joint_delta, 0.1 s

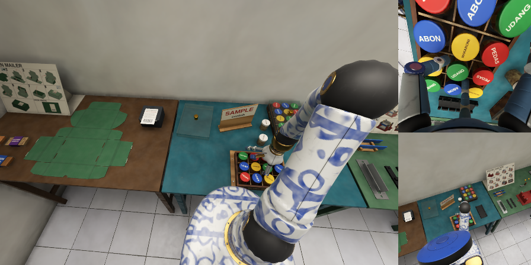R joints 25 30 3 133 -4 18 -3, 367 -126 67, 0 0 -100, 97 -25 0, 110, tips 0 -39 145, 97 56 128, -32 21 147. Torso joints 581. Base. Camera 13 157 796, 58 5 -81, 8 -100 0

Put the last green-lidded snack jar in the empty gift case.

R500500500500500500500505t500496500i501501499m497501500 B500500500
